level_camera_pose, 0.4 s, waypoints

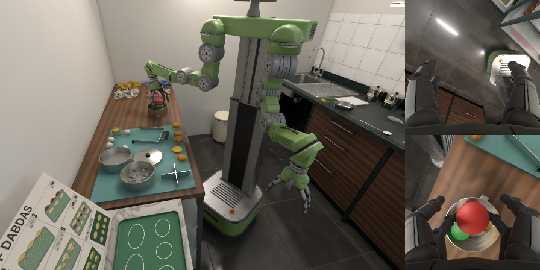R -297 594 1361, 24 93 -27, -76 0 -65, 102, tips 18 -59 147, 18 59 147, -18 30 147, -18 -30 147. L 360 625 527, 0 100 0, -74 0 68, 126, tips 18 74 147, 18 -74 147, -18 -74 147, -18 74 147. Base. Camera 708, 2 54 84, 100 -3 0
R426648590524593473424500435102t500500500i500500500m500500500r500500500 L590656382500600500426500568126t500500500i500500500m500500500r500500500 B500500500

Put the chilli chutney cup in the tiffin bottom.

R426659591528590467424500435102m500481495r500519495
